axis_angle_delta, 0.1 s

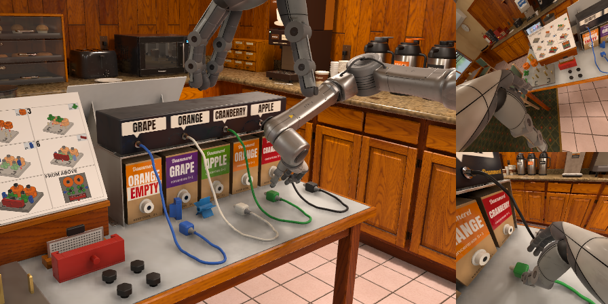R 632 -368 75, 52 -25 -82, -43 -90 0, 44, tips 14 21 134, 25 81 135, 7 81 136, -10 43 71. L 430 492 508, 0 0 -100, -100 0 0, 104, tips 9 10 133, 25 -112 135, 7 -113 135, -11 -113 131. Base. Camera 260 997 580, 36 -89 -28, -93 -38 2

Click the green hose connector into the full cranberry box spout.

right position: 1.1 -0.6 -1.8; rotation: -0.62 0.76 -0.19 0.1; gripper: 4.4; thumb: 0.0 0.0 0.0; index: 0.0 0.0 0.0; middle: 0.1 0.0 -0.1; ring: 0.0 0.0 -0.1
left position: 0.0 0.0 0.0; rotation: 0.82 -0.56 -0.05 0.1
base: 0.0 0.0 0.0
